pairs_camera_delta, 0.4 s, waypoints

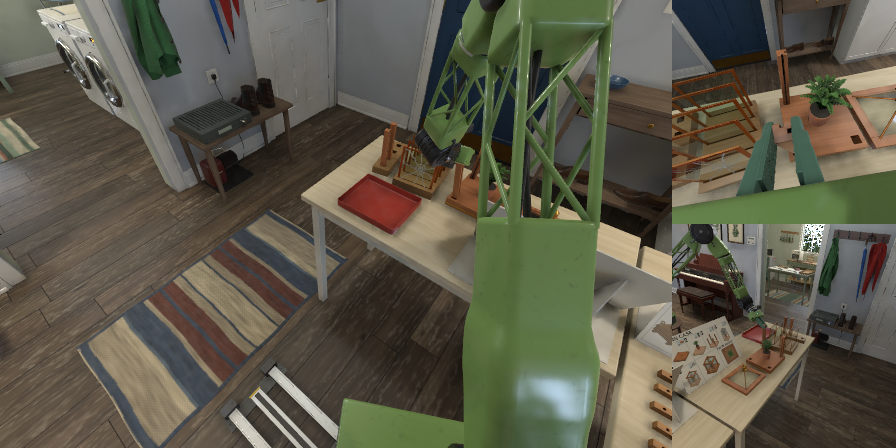R 409 -214 1000, 61 -2 80, 74 39 -55, 19. Base. Camera 1556, 0 -69 -73

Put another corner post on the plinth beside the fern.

position x=-3 y=+4 z=+3 rotation rx=+0.1 ry=-0.8 rz=+0.7 grip=-19 | base forward=+0 left=+0 turn_left=+0.0
